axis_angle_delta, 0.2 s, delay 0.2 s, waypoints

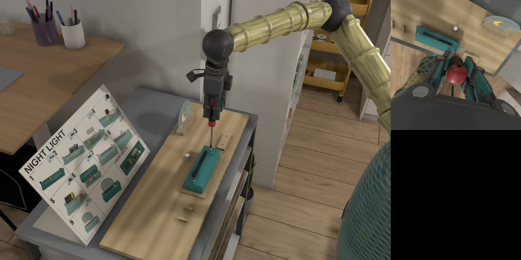R 665 -20 242, 3 -1 -100, 30 -95 2, 31. Camera 174 845 1026, 41 -63 -66, -84 -54 0

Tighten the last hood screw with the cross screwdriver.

position: 0.0 0.1 -0.5; rotation: 0.21 -0.13 0.97 0.7; gripper: 0.0
